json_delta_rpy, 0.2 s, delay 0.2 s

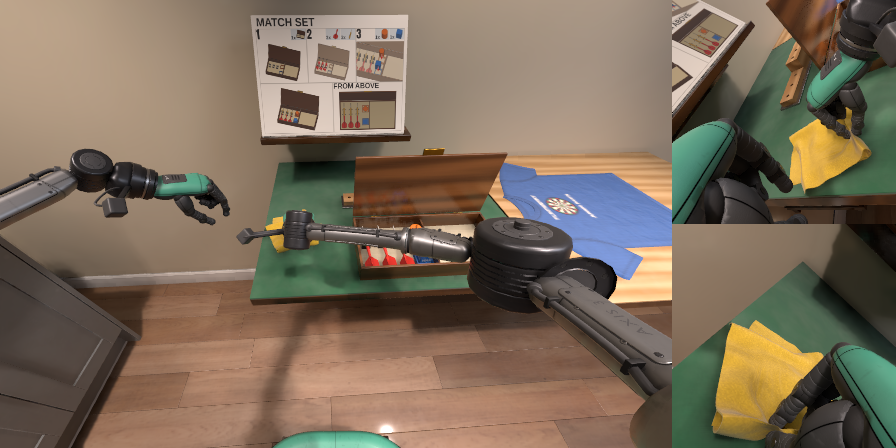R 573 109 18, 16 4 -99, 97 17 17, 0, tips 13 36 125, 17 51 125, 6 44 68, -10 40 60, -21 40 54. L 551 274 132, 13 -22 -97, -52 82 -26, 10, tips 15 -29 124, 15 -65 126, 7 -43 74, -10 -40 66, -21 -39 60. Base. Head 0 39. Camera 126 0 513, 72 -1 -69, -1 -100 0

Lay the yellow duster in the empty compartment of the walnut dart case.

{"right": {"position": {"x": 4.3, "y": 0.6, "z": 22.7}, "middle": {"middle_x": 0.0, "middle_y": 0.0, "middle_z": -2.9}, "ring": {"ring_x": 0.1, "ring_y": 0.9, "ring_z": -1.6}, "little": {"little_x": -0.4, "little_y": 0.8, "little_z": -1.1}}}
